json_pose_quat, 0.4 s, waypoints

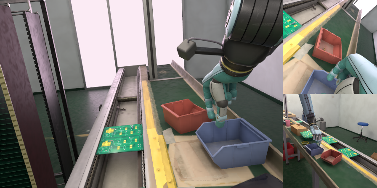R 471 386 93, 0 1 -100, 74 -67 0, 16, tips 15 25 125, 15 68 125, 6 44 74, -10 40 66, -21 39 60. Camera 272 809 302, 68 -67 -30, -72 -69 -10
{"arm": {"position": [0.471, 0.386, 0.093], "rotation": [0.002, -0.915, -0.404, -0.002], "gripper": 0.016, "thumb": [0.015, 0.025, 0.125], "index": [0.015, 0.068, 0.125], "middle": [0.006, 0.044, 0.074], "ring": [-0.010, 0.040, 0.066], "little": [-0.021, 0.039, 0.060]}}

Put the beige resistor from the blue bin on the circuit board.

{"arm": {"position": [0.447, 0.375, 0.085], "rotation": [0.002, -0.915, -0.405, 0.000], "index": [0.015, 0.069, 0.125]}}
